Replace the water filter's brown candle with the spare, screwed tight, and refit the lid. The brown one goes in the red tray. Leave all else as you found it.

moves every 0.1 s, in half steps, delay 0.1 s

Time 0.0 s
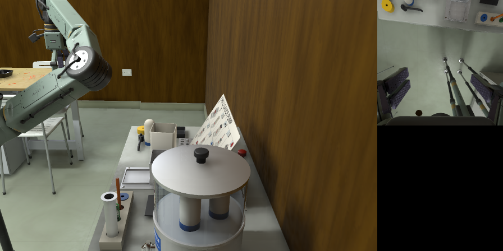C523 R389572531500600500513500401120e435551464

hold
B501501499
B502505497
B504509494
B505514490
B507519487
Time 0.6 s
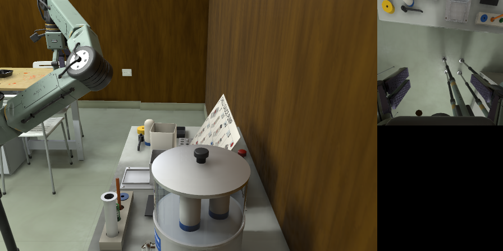C523 R392572533500600500511500401120e437551466

B510524484
B512527482
B513531479
B514534477
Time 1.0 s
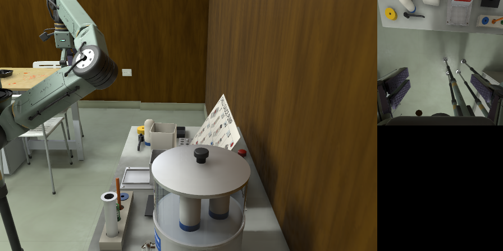C523 R398572539500600500507500400120e440551470

B515536475
B516538473
B517540472
B518542471
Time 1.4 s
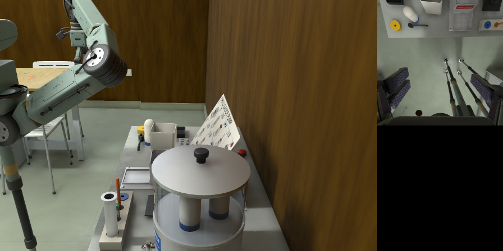C523 R409572548500600500499500400120e446551476

B519543470
B519544470
B518543471
B518543470
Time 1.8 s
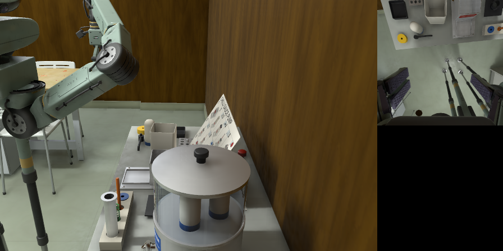C523 R423572557500600500490500400120e454551483

B518542471
B517539473
B516538474
B515536475
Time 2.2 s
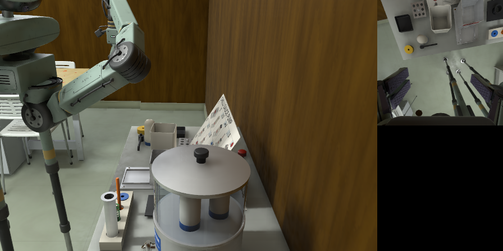C523 R437572565500600500482500402120e462551488

B514532478
B512528481
B510525483
B508522485
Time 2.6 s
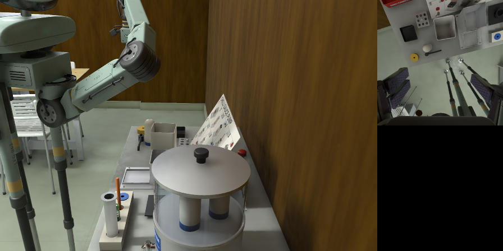C523 R449572570500600500475500403120e467551491

B507517488
B505512491
B503507495
hold
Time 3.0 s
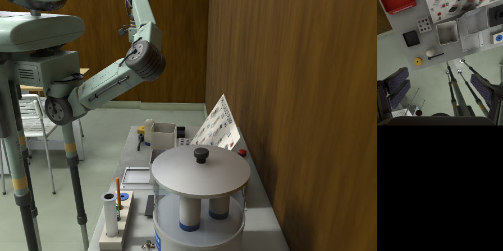C523 R455572572500600500472500404120e470551493

hold
hold
hold
hold
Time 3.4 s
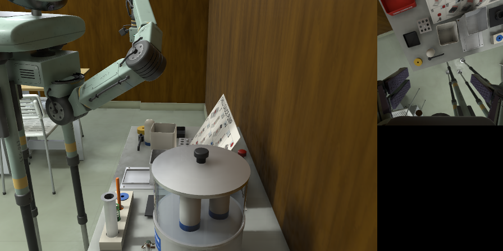C523 R454572572500600500472500404120e470551493

R504500486500504500460
R511500469500510500460
R518500449500518500460
R524500430500526500460
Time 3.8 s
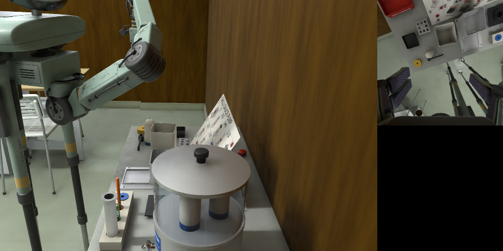C523 R456572566500600500465500406105e468552487

R529500411500534500460
R532500403500540500464e447508406
R534498400498546501500e429498402
R536498394498552501500e417496406
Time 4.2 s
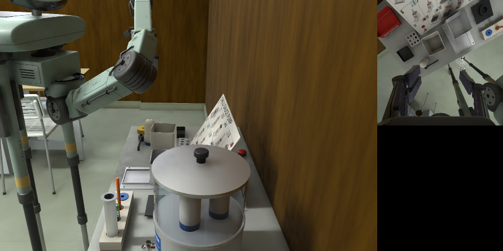C523 R462572549500600501443500418073e458555467

R535500397498554501500e415498419
R536500394497558499500e410496426
R532498396499558498500e413496440
R534498395499560498500e413496449
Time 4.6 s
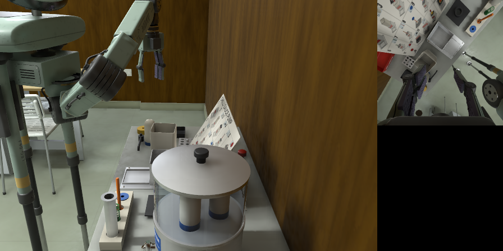C523 R470572527500600500415500447060e439554451

R537500396498562501500e422496460
R537500396498562501500e429494470
R536500394497564499500e435494476
R535500397499564498500e442496481
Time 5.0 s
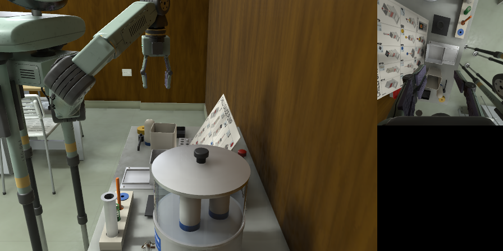C523 R478572501499600500400499497060e423554444

R535500397499564498500
R537500396497566499500
R536498394497566499500
R536498399499562498500
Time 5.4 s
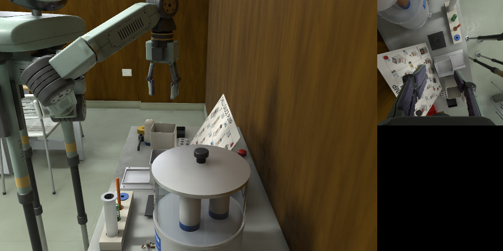C523 R485572479500600500410499544060e415553442

R538500398499562498500
R539500395497562499500
R537500396497560499500
R536500399497558499500
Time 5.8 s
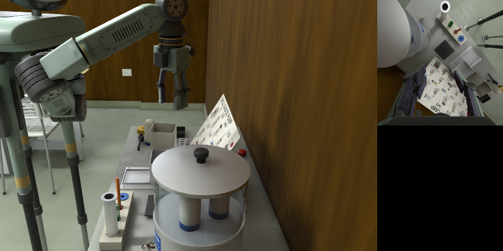C523 R492571459500600500435499576060e413551442

R538500398499554498500
R538500398499552498500
R538500398497548499500
R538500402497544499500
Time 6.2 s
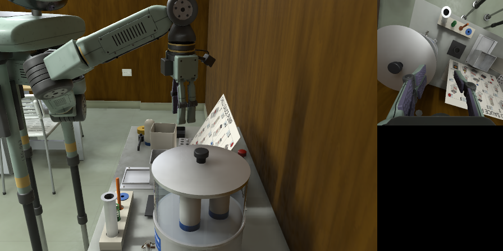C523 R499572436500600501470499595060e420551445

R536500408497540499500
R532500421497532499500
R527500440497522499500
R519500460497512499500e541494526
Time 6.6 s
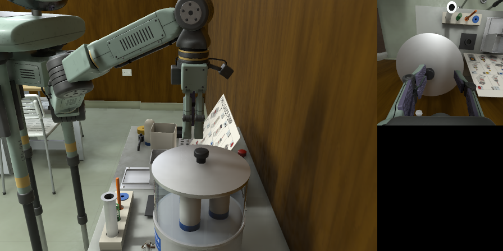C523 R506572416500600501499499600060e433552449

R512498480497506499500
hold
R505500502
hold
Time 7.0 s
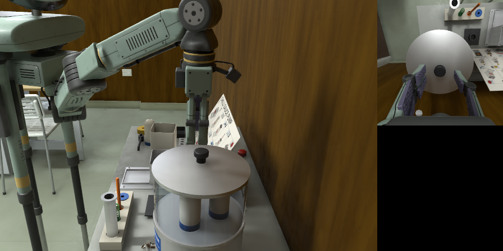C523 R507571413500600500501500600060e436551452

R503502501
R507514501
R513528500
R513544500
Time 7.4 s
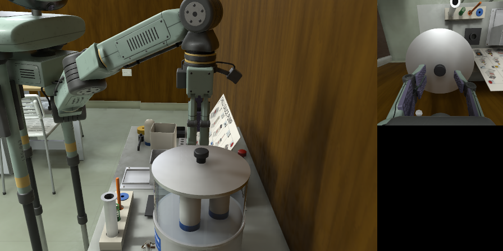C523 R508573413500600500501500600060e436552451

R509554500
R504550500
R502538499
R501520502
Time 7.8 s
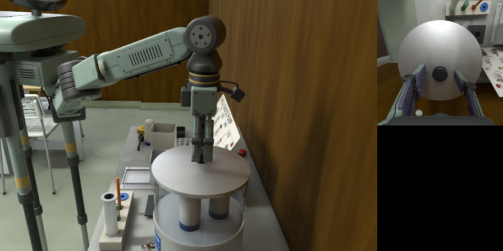C523 R510584413500600500501500600060e433556446

hold
hold
hold
R500500500500500500464
hold
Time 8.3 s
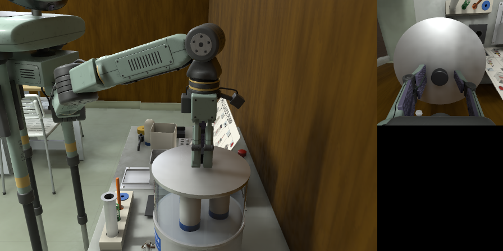C523 R510585413500600500501500600060e432556446

hold
hold
hold
hold
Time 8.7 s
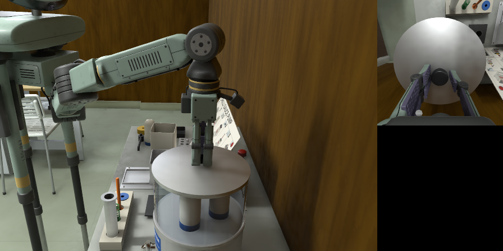C523 R510585413500600500501500600032e432556446

hold
hold
hold
R500500500500500500490
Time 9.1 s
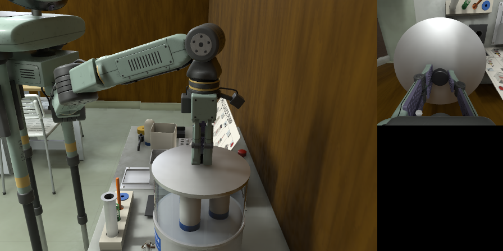C523 R510585413500600500501500600032e432556446

R500492500
R500478500
R496468509
R492468523
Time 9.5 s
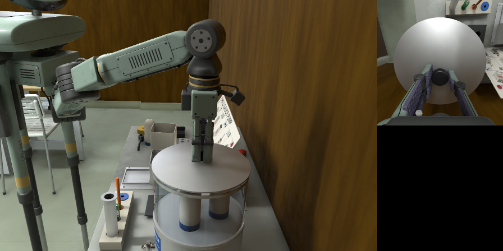C523 R509581415500600500501500600032e433555447

R487476543
R481486565
R475496584
R469498599
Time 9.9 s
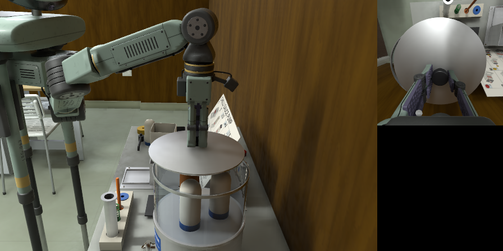C523 R506579427500600499501501600032e424551445

R467498607
R468498606
R468500608e472504490
R468500608e481510490
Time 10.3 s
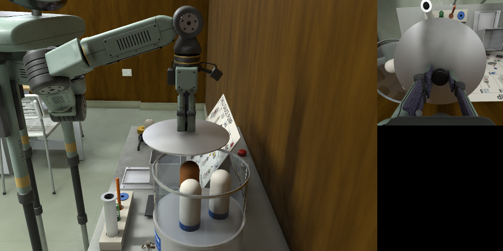C523 R498579452500600499501501600032e414549444

R468504604
R469512603
R469524603e501518488
R470538600e509528484
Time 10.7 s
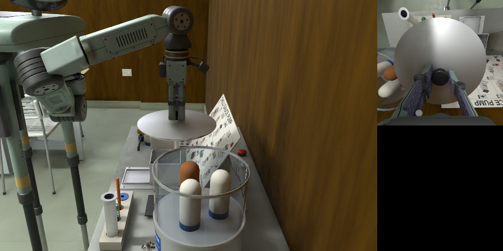C523 R492583474500600499501501600032e412550443

R474550591
R475562588
R475566584e526538486
R477570579e533544485
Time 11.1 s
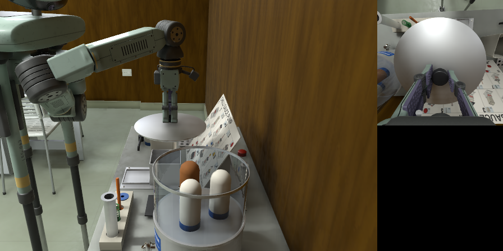C523 R487594490500600499501501600031e415555441

R479572575e528526494
R478570573e530516500
R480568563e540538494
R486570546e538548491
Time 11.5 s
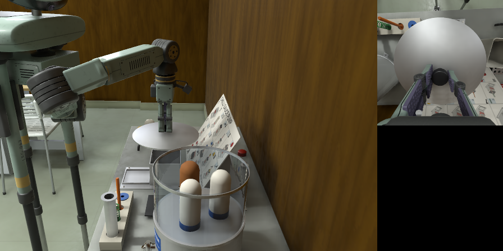C523 R482610506500600499501501600031e422561439

R494568526e525538491
R496566514e511528492
R498558505e508526493
R498548501e503522494
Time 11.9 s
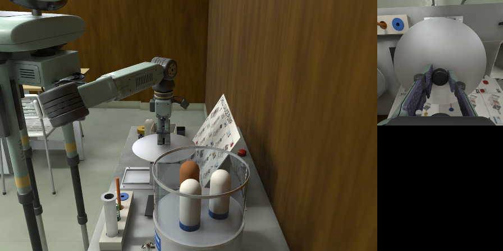C523 R481626510500600500501500600031e426569438

R500532500
R500512500
hold
hold
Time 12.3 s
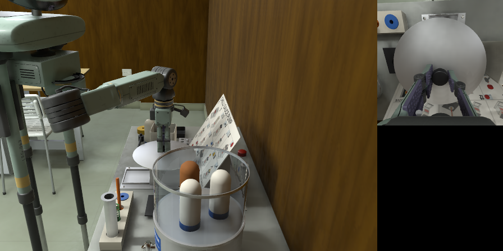C523 R481629510500600500501500600031e427570437

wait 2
R500504500
R500510500
R500514500
R500512500
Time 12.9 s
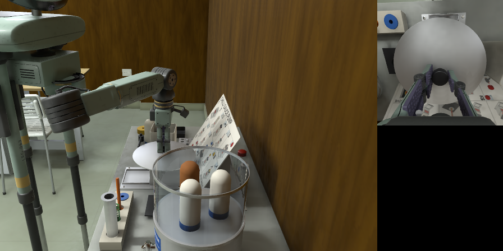C523 R481630510500600500501500600031e427571437

hold
hold
R500498500
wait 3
R500500500500500500528
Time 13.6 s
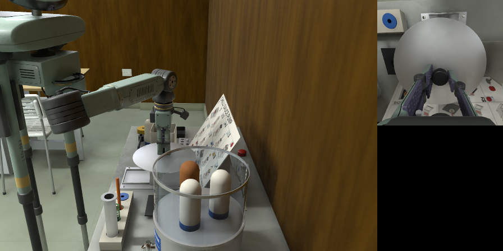C523 R481631510500600500501500600032e427571437

hold
hold
hold
hold
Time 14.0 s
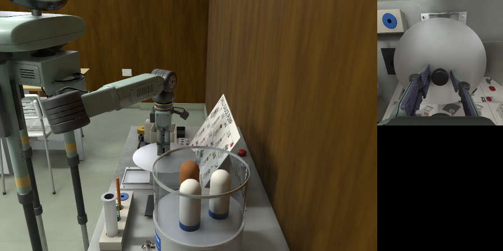C523 R481631510500600500501500600053e427571437

hold
hold
hold
R500496500
R501482497
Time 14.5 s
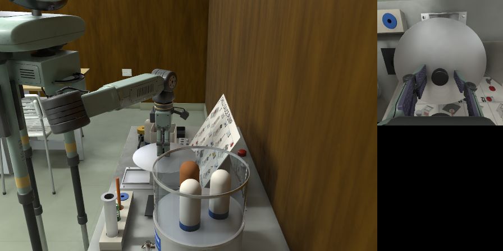C523 R481631510500600500501500600060e427571437

R502464492500502500500
R504444482500508500500
R509430466500522500500
R514424442500546500500
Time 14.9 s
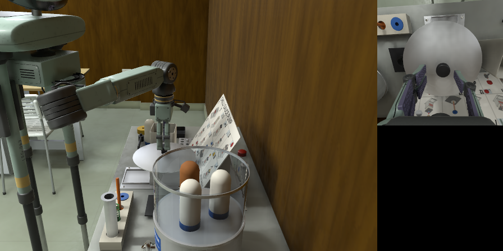C523 R482620505500600500509500600060e423566438

R521428425500568500500
R523434412500584500500
R525438407500594500500e463482499
R524446410500596500500e475490500
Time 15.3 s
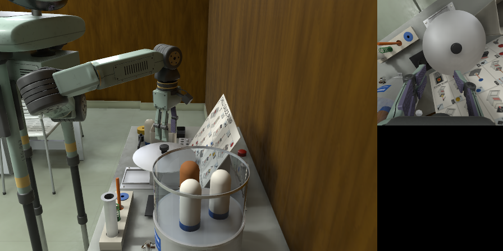C523 R487605488500600500563500578060e412559438

R522450415500596500500e479478507
R522448415498600501500e488482507
R522454418498596501500e493482508
R524460414498598501500e495476512
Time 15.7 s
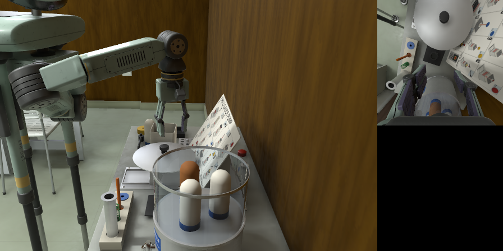C523 R492594469500600501599500516060e409555439

R525464412497596499500e504490507
R526472404497598499500e508492507
R526482402500596500500e510486510
R527490394500596500500
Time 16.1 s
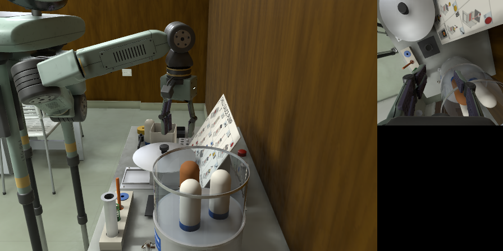C523 R498587446500600501580501439060e411552441

R528496396497588499500
R526500404497574499500
R522500420497556499500
R518502440497538499500
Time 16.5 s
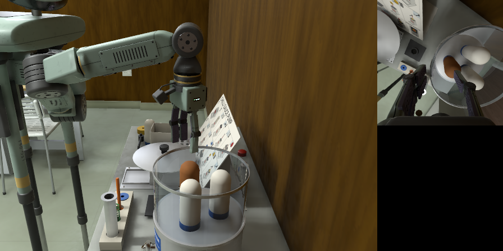C523 R502587429500600501543501410060e417551443

R511502462497522499500
R506502481
R502500495500502500500
hold
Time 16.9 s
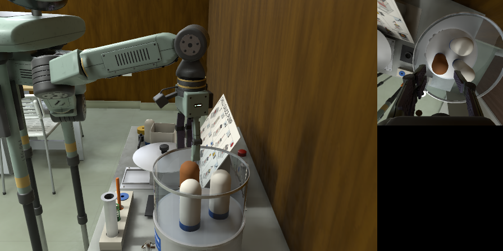C523 R504587423500600500534500406060e419552444

hold
hold
R500514500499502498497
R500530500499506498500
R500548500500512500500
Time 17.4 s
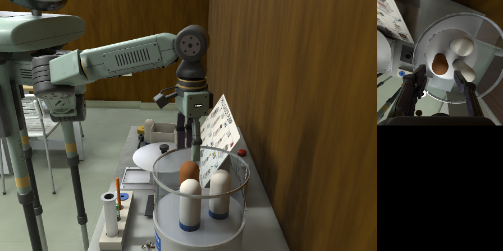C523 R504590424501600500532500405057e418553443

R500556500500516500500
R500562500500516500500
R500560500500516500500
R500548500500512500500
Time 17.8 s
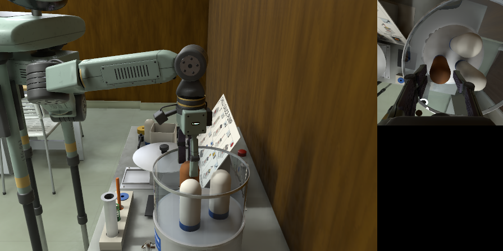C523 R504603424500600500520500402057e416556440

R500534500500508500500
R500518500
hold
R500500500
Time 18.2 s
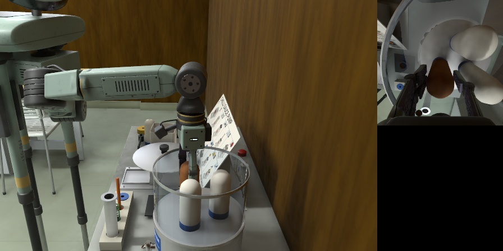C523 R504607424500600500517500401057e415558439

hold
R500500500500500500481
hold
hold
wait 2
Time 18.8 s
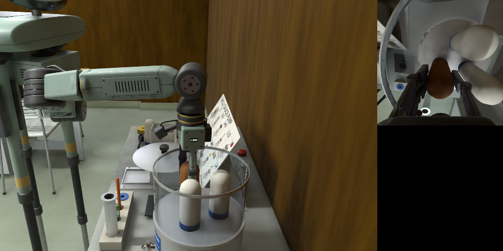C523 R504607424500600500517500401047e415558439

hold
hold
hold
R500500500500494500500
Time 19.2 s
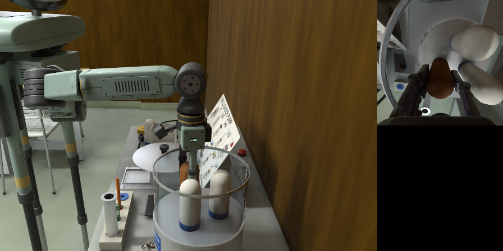C523 R504607424500600500517500401047e415558439

R500500500500456500500
R500500500500412500500
R500500500500388500500
R500500500500384500500
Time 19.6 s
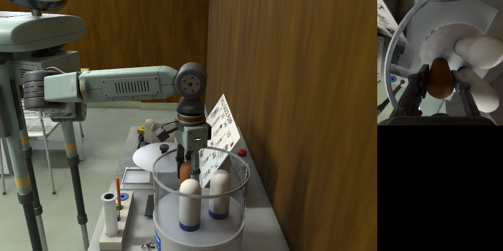C523 R504607424500600500555500417047e415561438

R500500500500386500500e505528488
R500500500500388500500
R500500500500388500500
R500500500500386500500
